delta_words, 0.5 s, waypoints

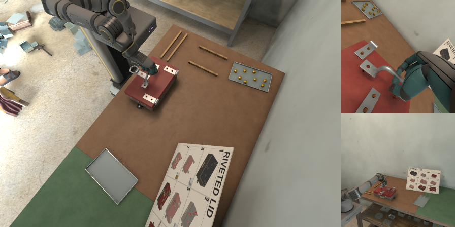R -92 573 397, 8 100 -5, 85 -9 -52, 0, tips 14 28 90, 16 45 92, 5 38 53. Base. Camera 702, -1 94 35, 100 1 0

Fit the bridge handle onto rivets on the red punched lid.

R right 1 down 5 away 1 cw 1 close 1t500504498i501496498m500500500 B500500500
